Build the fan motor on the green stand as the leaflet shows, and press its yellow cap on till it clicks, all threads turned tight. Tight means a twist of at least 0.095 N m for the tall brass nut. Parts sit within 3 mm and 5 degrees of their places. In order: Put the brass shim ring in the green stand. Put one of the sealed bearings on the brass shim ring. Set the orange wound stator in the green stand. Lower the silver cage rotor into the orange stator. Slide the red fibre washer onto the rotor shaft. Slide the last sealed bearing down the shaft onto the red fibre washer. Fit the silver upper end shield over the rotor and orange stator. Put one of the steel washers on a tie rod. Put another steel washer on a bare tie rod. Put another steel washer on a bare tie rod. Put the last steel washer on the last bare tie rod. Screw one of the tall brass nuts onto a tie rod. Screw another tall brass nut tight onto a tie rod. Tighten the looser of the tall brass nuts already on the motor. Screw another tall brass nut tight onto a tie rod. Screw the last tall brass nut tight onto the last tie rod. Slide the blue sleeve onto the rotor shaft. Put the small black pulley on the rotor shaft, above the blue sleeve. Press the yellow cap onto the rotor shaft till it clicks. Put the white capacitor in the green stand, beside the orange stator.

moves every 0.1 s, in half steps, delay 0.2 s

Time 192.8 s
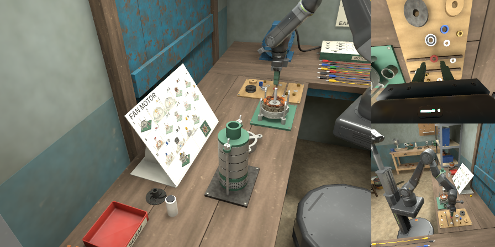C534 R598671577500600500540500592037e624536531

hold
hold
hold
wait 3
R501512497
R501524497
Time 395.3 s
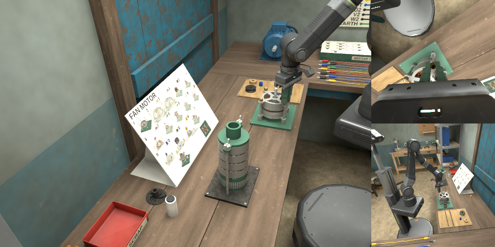C534 R587655502500600500422500437013e636519486

hold
hold
R501504502500532500500
R501504502500568500500
R501504502500592500500
R501504502500606500500
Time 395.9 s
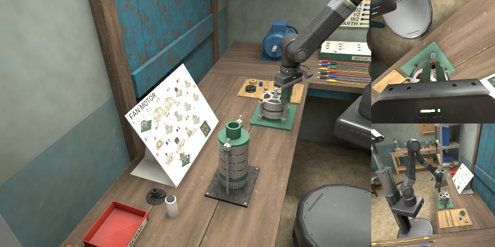C534 R587655502500600500417500444013e635519486

R501504502500612500500
R501504502500614500500
R500504500500614500500
R500504500500614500500
R500504500500612500500
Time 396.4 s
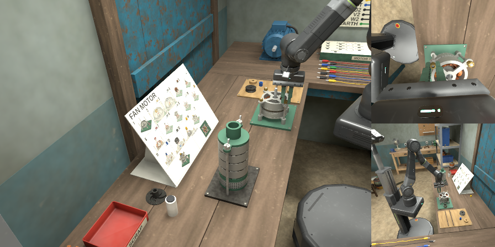C534 R587655502500600500410500544013e635519486

R500504500500612500500
R500504500500614500500
R500504500500614500500
R498504501500614500500
R498502501500614500500
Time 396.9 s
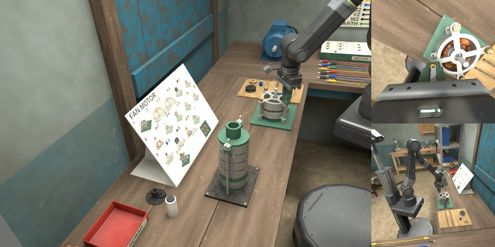C534 R587655502500600500493500600013e635519486

R498502501500612500500
R498502501500612500500
R498502501500614500500
R499502503501614502500
R499502503501614502500
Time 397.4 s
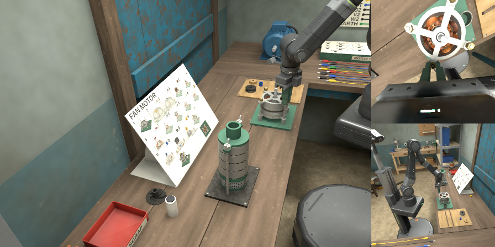C534 R587656502500600500576500566013e635520486

R499502503500614500500
R499502503500612500500
R499502503500612500500
R499502503500614500500
R499502503500612500500
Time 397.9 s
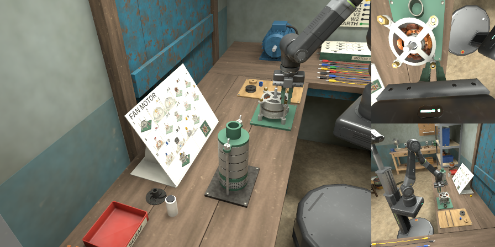C534 R587656502500600500591500459013e635520486

R499502503500600500500
R499502503500584500500
R501502502500550500500
R501502502500518500500
hold
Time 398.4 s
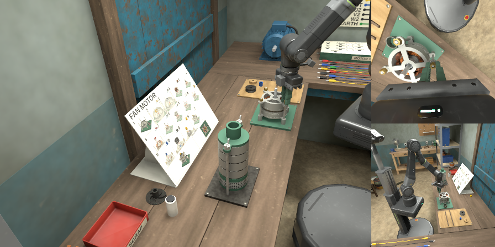C534 R587656502500600500526500403013e635520486

hold
R501502502500500500510
R501502502500500500508
hold
hold
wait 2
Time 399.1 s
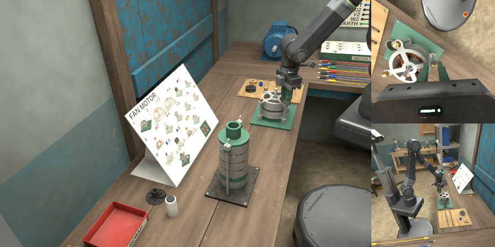C534 R587656502500600500523500403022e635520486

R501498502500482500500
R501498502500446500500
R500500500500414500500
R502500499500398500500
R503500501500390500500
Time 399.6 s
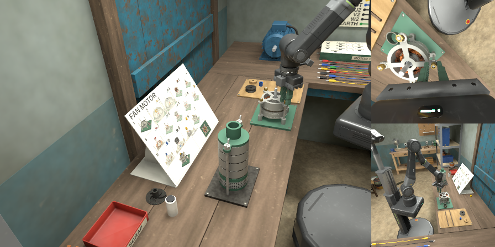C534 R587656502500600500540500408021e635520486

R503498501500388500500
R501498502500388500500
R500500500500388500500
R502500499500388500500
R503500501500388500500
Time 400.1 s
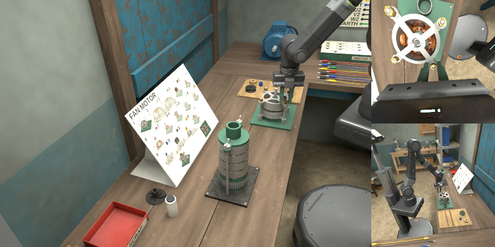C534 R587656502500600500600500494021e635520486

R503498501500388500500
R501498502500388500500
R501500502500388500500
R501500502500388500500
R502500499500388500500
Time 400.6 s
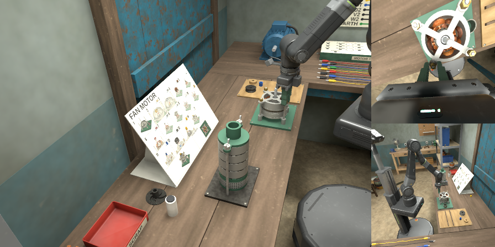C534 R587656502500600501555500583021e635520486

R502498499500388500500
R503498501500388500500
R503500501500390500500
R503500501500390500500
R500500500500388500500
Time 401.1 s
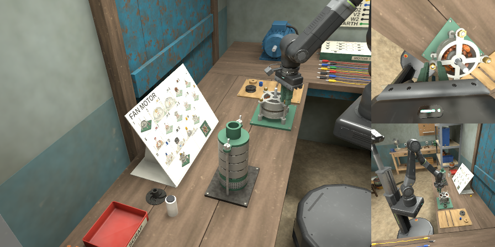C534 R587656502500600500456500590021e635520486

R500498500500388500500
R503500501500388500500
R503500501500388500500
R501500502500388500500
R501498502500392500500
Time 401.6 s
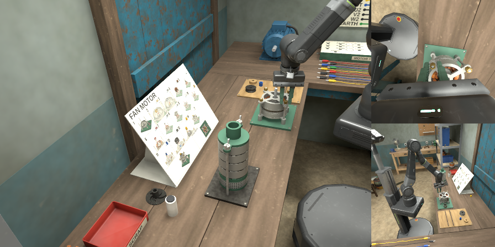C534 R587656502500600500402500519021e635520486

R503498501500402500500
R502498499500428500500
R500500500500466500500
hold
hold
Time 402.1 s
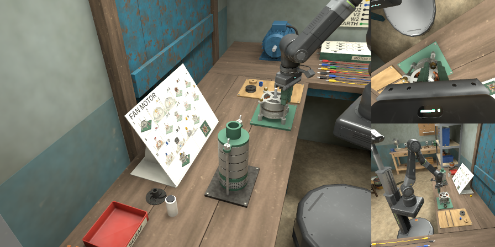C534 R587656502501600500426500432021e635520486

R503498501501500502479
hold
hold
hold
hold
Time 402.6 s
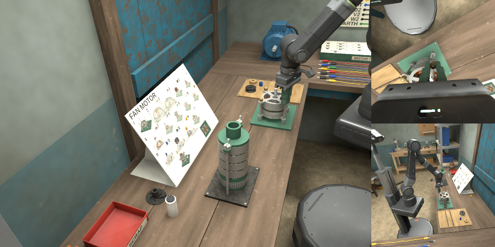C534 R587656502500600500427500432013e635520486

hold
R500500500500520500500
R500500500498556501500
R500500500498586501500
R500500500500602500500
R500500500500608500500
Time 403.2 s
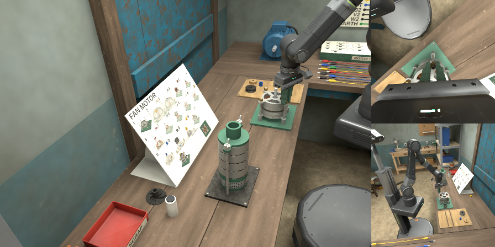C534 R587656502500600500411500454013e635520486

R500500500498612501500
R500500500500612500500
R500500500500612500500
R500500500500612500500
R498500501500612500500
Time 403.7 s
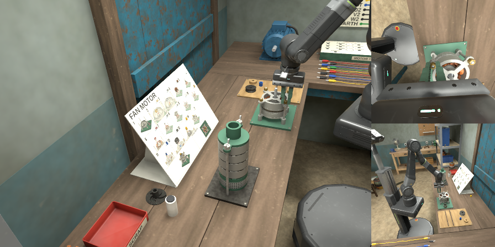C534 R587656502500600500414500551013e635520486

R498500501501612502500
R498500501501612502500
R498500501500612500500
R498500501500612500500
R498500501501612502500
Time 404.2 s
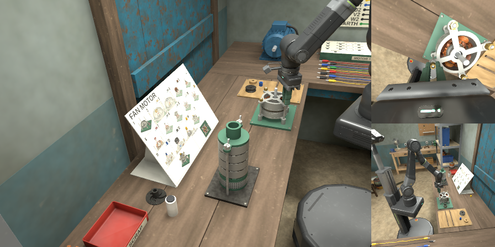C534 R587656502500600500500500600013e635520486

R498498501501612502500
R499498503501612502500
R499498503501612502500
R499498503500612500500
R499498503500612500500
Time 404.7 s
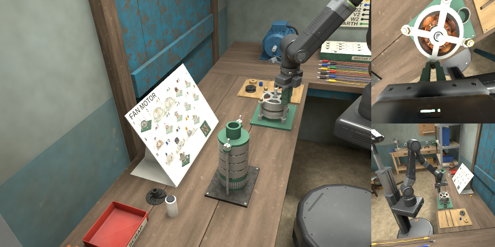C534 R587656502500600500586500551013e635520486

R499498503501612502500
R499498503503612501500
R499498503502612499500
R499498503500612500500
R501498502500606500500
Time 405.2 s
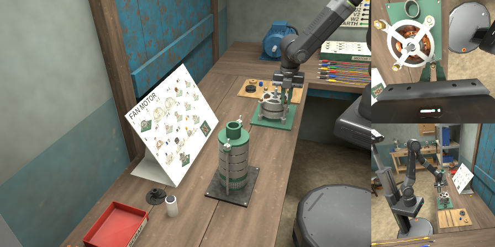C534 R587656502500600500587500451013e635520486

R501498502500598500500
R501498502500572500500
R501498502500536500500
hold
hold
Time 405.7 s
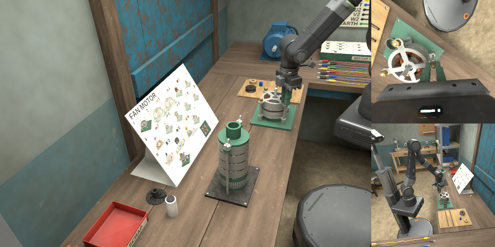C534 R587656502500600500524500403013e635520486

R501498502500500500510
R501498502500500500508
hold
hold
R503500501500492500500
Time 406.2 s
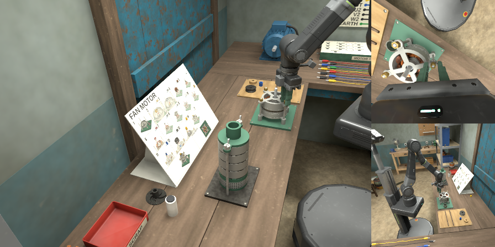C534 R587656502500600500522500402023e635520486

R503500501500462500500
R503500501500428500500
R501498502500404500500
R500498500500394500500
R502498499500390500500
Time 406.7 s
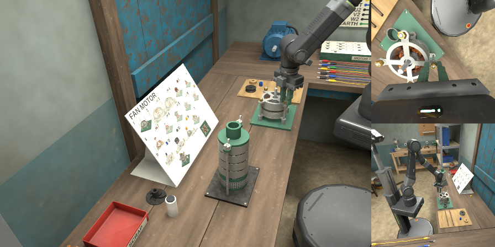C534 R587656502501600500548500412021e635520486

R503500501500388500500
R501500502498388501500
R501500502498388501500
R503498501500388500500
R503498501500388500500
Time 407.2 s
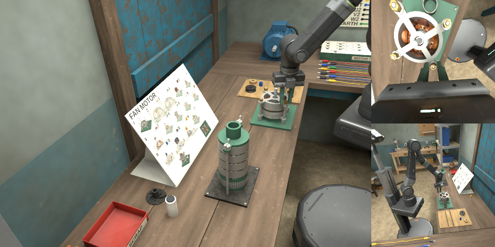C534 R587656502500600500600500505021e635520486

R502500499500388500500
R500500500500388500500
R501500502500388500500
R503498501500388500500
R503498501500388500500
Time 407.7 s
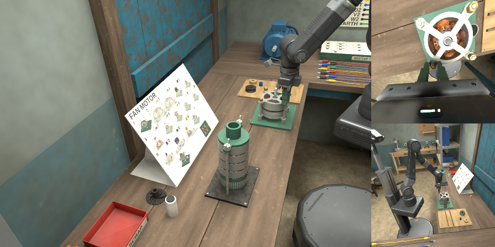C534 R587656502500600500546500589021e635520486

R502500499500388500500
R500500500500388500500
R501500502500388500500
R501498502500388500500
R503498501500390500500
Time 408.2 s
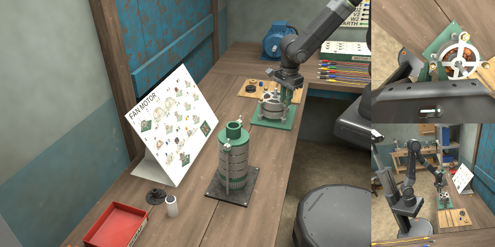C534 R587656502500600500447500585021e635520486

R502498499500388500500
R502500499500388500500
R501500502500388500500
R501500502498390501500
R501500502498398501500
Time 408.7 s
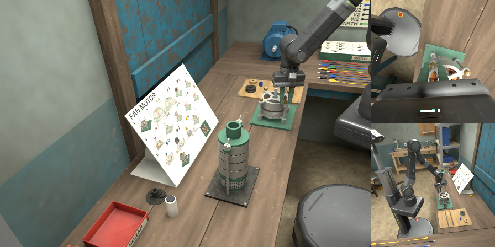C534 R587656502500600500400500508021e635520486

R502498499500412500500
R502498499501446502500
R501498502501480502500
R501500502
R503500501500500500479
